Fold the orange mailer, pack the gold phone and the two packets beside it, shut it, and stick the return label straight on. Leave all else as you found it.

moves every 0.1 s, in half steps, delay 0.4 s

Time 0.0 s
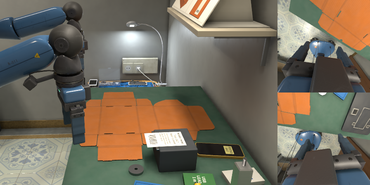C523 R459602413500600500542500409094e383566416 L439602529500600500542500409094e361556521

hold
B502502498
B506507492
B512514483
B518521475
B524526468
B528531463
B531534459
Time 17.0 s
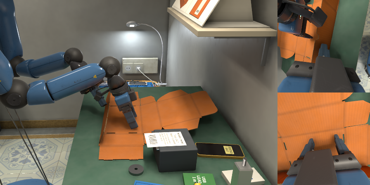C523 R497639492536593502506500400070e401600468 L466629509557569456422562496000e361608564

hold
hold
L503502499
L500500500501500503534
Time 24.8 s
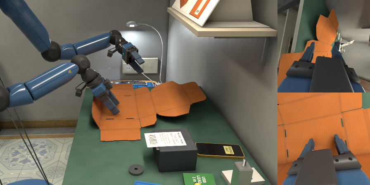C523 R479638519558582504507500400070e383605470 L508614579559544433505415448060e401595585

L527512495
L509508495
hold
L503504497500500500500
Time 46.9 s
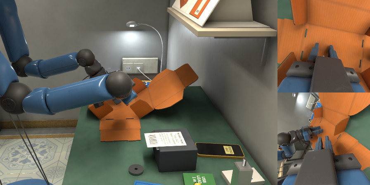C523 R489611496503549587572559464019e409596453 L480638538556583504508500400027e374606560

R519498522510476469500
R519500522511478467500
R520500523512478468500
R516508518509480476500
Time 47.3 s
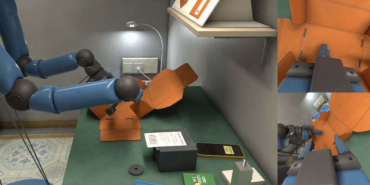C523 R492610501498542591590541483077e414593454 L480638538556583504507500400000e374607560

R507528510503490495500
R499542502499498511500
R502538501500500515500
R498526499499500511500
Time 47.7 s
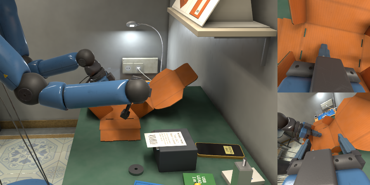C523 R495610506491535593598518503094e422588455 L480638538556583504507500400000e374607560

R480514500499500497500
R463508498500500491500
R457510498500500496500
R459512499
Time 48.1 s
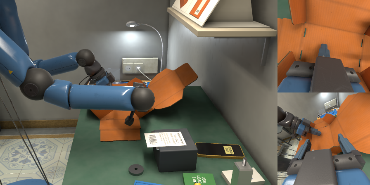C523 R495616507486533593598520508094e425585455 L480638538556583504507500400000e374607560

R463514498497500505500
R465516499498500508500
R465520499499500513500
R472522498
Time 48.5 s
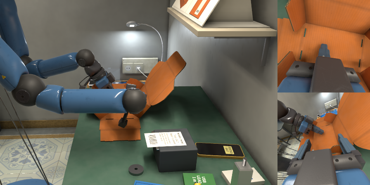C523 R488617506487533594598515508094e417592455 L480638538556583504507500400000e374607560

R485520500500500496500
R502516501501500483500
R519506502500500480500
R527506504499500482500 L501512507
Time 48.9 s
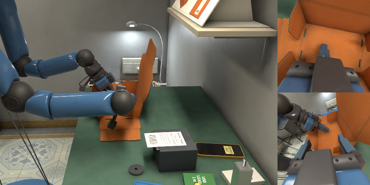C523 R480619506486533593598519508094e409597455 L480638538556583504507500400000e374607560

R531508505499500482500 L503474508
R525508503500500485500 L504430511
R513508501 L504402506
R503508499498502499500 L500416504
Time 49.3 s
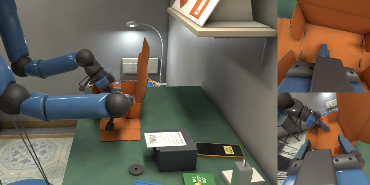C523 R479620505490533594599509508094e406598455 L480638538556583504507500400000e374606560

L501456503
R500508500
hold
hold
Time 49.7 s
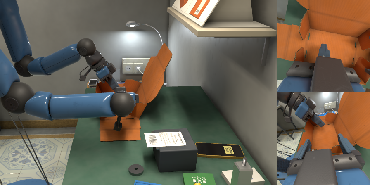C523 R484619506492533594600498509094e409597455 L480625540554584504507500400000e378606559

R501510503499500497460 L516488527500502500500
R503514503500500496460 L528476555498506499500
R498518508499500497460 L532472565498506499500
R494524513 L532474565500506500500
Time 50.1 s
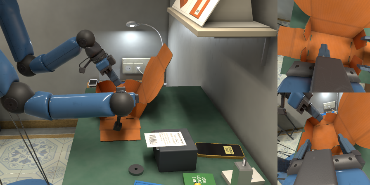C523 R484620506493534594600498508094e408597455 L480619540554584504508500400000e380605559

R493528515498502499460 L532472565500506500500
R495528515498502499460 L532472565499504502500
R496524514499500502500 L534472564500504500500
R499520513 L532474559500506500500
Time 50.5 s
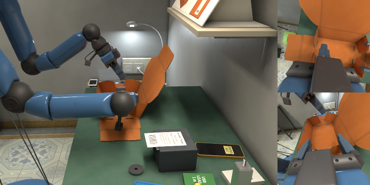C523 R484620507494533594600496508083e409597455 L486614551555584502504499400000e384604561

R501520507 L525486536
R499526502 L515498520498500499500
R500526500 L491516540493498501500
L469534572484498501500
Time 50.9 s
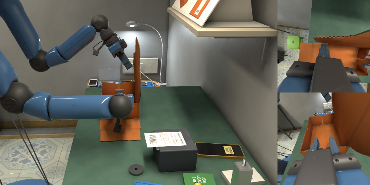C523 R483623510494533594600495508035e407598456 L492608565555584499500499400000e392602565

L461550579463498503500
L464560574445498505500
L466566568438496506500
L466564564436496506500
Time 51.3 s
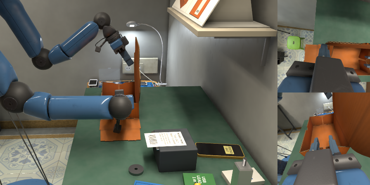C523 R483624510494533594600495508035e408597457 L492608574554584495499495400000e394601568

L468568560437496504500
L472572555443496504500
L483586536463498503500
L494594513484500501500
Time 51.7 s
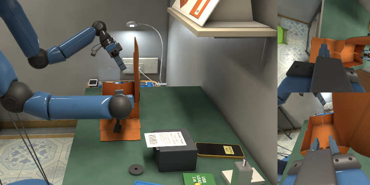C523 R483624510494533594600495508035e408597456 L483621591552577462502455411000e386603577

L500562500495500502500
L503522499
hold
hold
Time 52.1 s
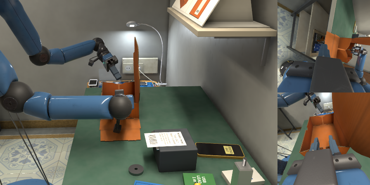C523 R483624510494533594600495508035e408597456 L477638601552559439504426432000e385602586

hold
hold
L507504499
hold
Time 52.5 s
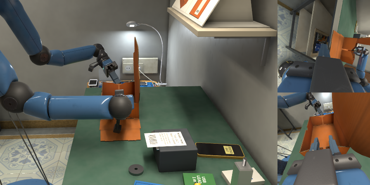C523 R483624510494533594600495508035e408597457 L476643600552559438505426433000e385601586

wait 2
R502522501496502498500 L507510490496500500500
R502522501497502497500 L509516480491500500500
R502522501498500495500 L507514475491500500500
R502522501498502495500 L505504474491500500500
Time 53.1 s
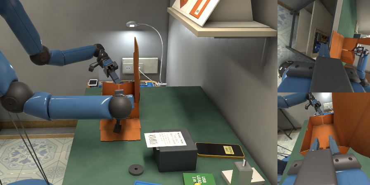C523 R483624510494533594600495508035e408597457 L477643600552559438505426433000e385601586

R502522501498502495500 L505488476491500500500
R501522503498500495500 L506472483491500500500
L504460486489500499500
L504454486487500499500
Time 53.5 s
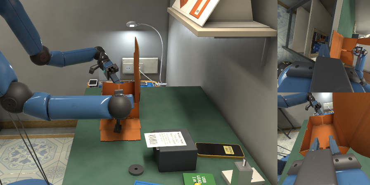C523 R483624510495533594599492508036e407598457 L477645597552556435505423437000e385601586

R502522501 L502452486487500500500
L503452484487500500500
R502522501497502497500 L510456483487500499500
L518464484489500499500
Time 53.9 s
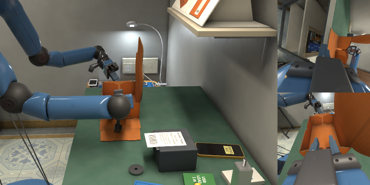C523 R483623510496533594599490508036e407598457 L478639593552551431504418443000e384602584

L518480490
hold
hold
hold
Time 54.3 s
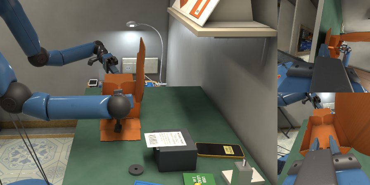C523 R483623510496533594599489508036e406598457 L478628589553544427504413451000e384602584

R501524503498500504495 L510504493494502499540
R501526503498500510500 L513506486487502499540
R502526501497502512500 L513500477489500499540
R500526500497502512500 L511490472496500500540
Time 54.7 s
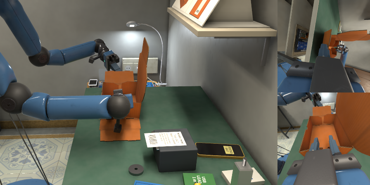C523 R483623510496533594599489508036e406598457 L479625588552542426504412453000e385602584

L511486466497500501527
L511486461
L511486457502500501500
L514486451504500500500
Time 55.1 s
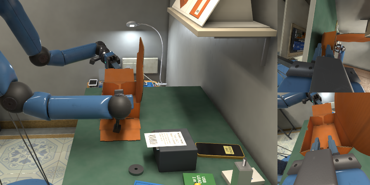C523 R483624511494533594600495508030e407598457 L481625585552536423503409459025e385602584

L516488446504500500500
L517492440505500503500
L516498428510500502500
L516502422520500500500
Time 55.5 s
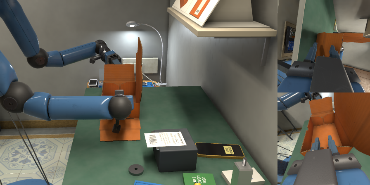C523 R483624511494533594600497508030e407598457 L482621576552537423503409459044e384603581

L513506444539498501500
L508506473559494501500
L505508485566494500500
L505510485569494499500
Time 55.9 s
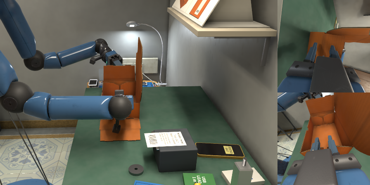C523 R483624511494533594600497508030e407598457 L485619561552542426503412453044e382604575

L504518486570496497500
L504526491568496496500
L504544495556496493500
L504560500544498490500
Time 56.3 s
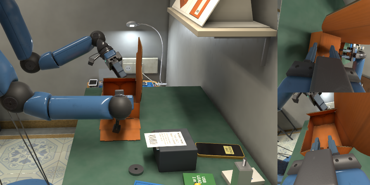C523 R483624511494533594600497508030e408598457 L485620555555569452505440420044e380605570

L508574506539500496500
L514564517537500502500
L511536523534500503500
L506506520528500502500
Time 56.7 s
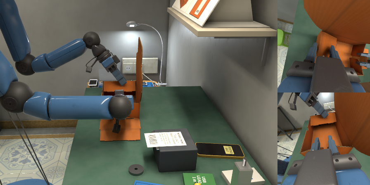C523 R482624511494533594600497508030e408597457 L485625553561579489506481402045e377606564

L504496515521498503500
L505494509512498503500
L505498504506500501500
hold
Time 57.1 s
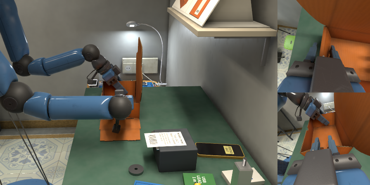C523 R483624511494533594600498508030e407598457 L487634556562578509506508400045e374607563

hold
L504502500499500502467
hold
hold
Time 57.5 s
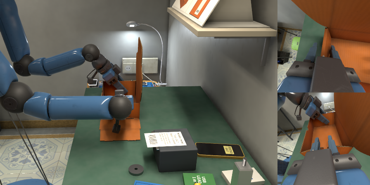C523 R483624511494533594600498508030e407598457 L487633558561578516506516401045e375606562

hold
hold
hold
L504506502
R502518501 L505516503502498501495
